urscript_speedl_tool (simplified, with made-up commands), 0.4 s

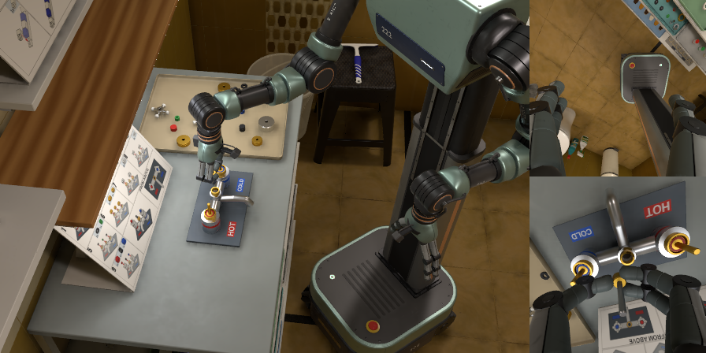R -145 1275 1094, 0 100 0, -36 1 -93, 7, tips 0 -13 129, 12 10 130, -12 12 131. L 351 1277 851, 0 100 2, -48 -2 88, 126, tips 0 75 145, 12 -74 147, -12 -74 147. Base. Camera 2244, 0 76 65, 100 1 0

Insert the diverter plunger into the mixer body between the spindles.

right: speedl(in_tool([0.021, 0.034, 0.079, -0.01, 0.00, -0.15]), a=5)
right: rq_move(255)
right: set_thumb([0.000, 0.004, -0.001])
right: set_index([0.000, 0.000, 0.000])
right: set_middle([0.000, -0.006, -0.003])
left: speedl(in_tool([0.000, -0.001, 0.000, 0.00, 0.00, 0.00]), a=5)
left: rq_move(0)
left: set_thumb([0.000, 0.000, 0.000])
left: set_index([0.000, 0.000, 0.000])
left: set_middle([0.000, 0.000, 0.000])
set_base([0.000, 0.000, 0.000])
